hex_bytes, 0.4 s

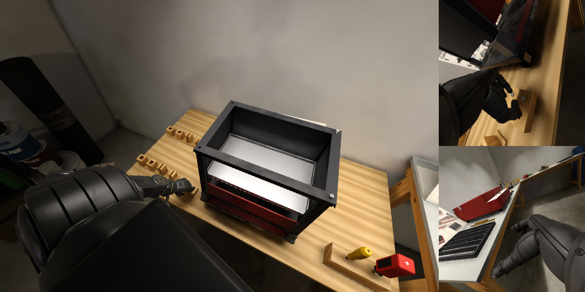R 595 617 -188, 56 43 71, 79 0 -62, 81, tips 13 -10 103, 18 85 105, 3 89 105, -11 90 102, -24 87 86. L -157 800 404, -4 98 17, -91 3 -41, 9, tips 15 -24 91, 14 -55 92, 5 -36 62, -8 -33 55, -18 -33 50. Base. Head 41 49. Camera 855, 0 75 66, 100 0 0

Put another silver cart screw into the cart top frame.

8008008008008008000008008008008008008008008008008008008008008008008027F47FE800800800E4E800800800800800800800800800800800800800800800800800800800800
